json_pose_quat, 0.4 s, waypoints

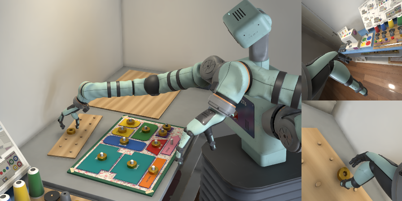R 627 -547 41, 0 -1 -100, 93 -36 0, 51, tips 13 8 104, 20 71 105, 6 71 105. L 410 291 394, -1 0 -100, -98 -18 0, 81, tips 13 10 103, 18 -89 104, 3 -90 105. Base. Camera 744 933 885, -29 -85 -44, -95 32 0
{"right": {"position": [0.627, -0.547, 0.041], "rotation": [0.002, 0.825, 0.565, -0.002], "gripper": 0.051, "thumb": [0.013, 0.008, 0.104], "index": [0.020, 0.071, 0.105], "middle": [0.006, 0.071, 0.105]}, "left": {"position": [0.410, 0.291, 0.394], "rotation": [0.000, 0.767, -0.641, -0.003], "gripper": 0.081, "thumb": [0.013, 0.010, 0.103], "index": [0.018, -0.089, 0.104], "middle": [0.003, -0.090, 0.105]}, "base": [0.000, 0.000, 0.000]}

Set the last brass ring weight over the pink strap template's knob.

{"right": {"position": [0.626, -0.547, 0.021], "rotation": [0.001, 0.825, 0.565, -0.004], "gripper": 0.035, "thumb": [0.013, 0.015, 0.105], "index": [0.020, 0.063, 0.105], "middle": [0.006, 0.062, 0.105]}, "left": {"position": [0.410, 0.290, 0.393]}}
